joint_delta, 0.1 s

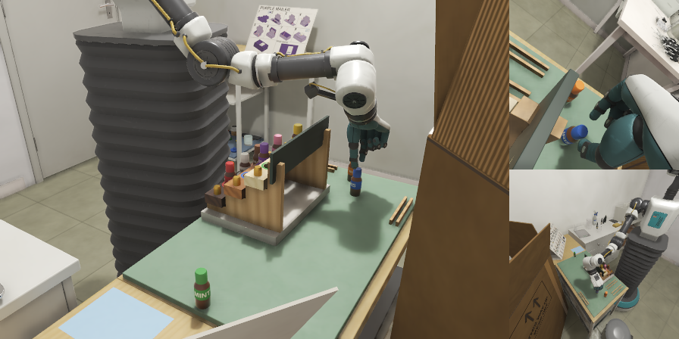R joints 35 3 64 38 -88 -72, 549 -154 104, 0 0 -100, 29 96 0, 16, tips 15 25 124, 15 69 126, 6 44 74, -10 40 66, -22 39 60. Torso joints 450. Base. Camera 586 -1083 513, -27 86 -43, 96 29 0

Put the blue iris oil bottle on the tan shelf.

R503498478499515489499t500500500i500500500m500500500r500500500l500500500 B500500500
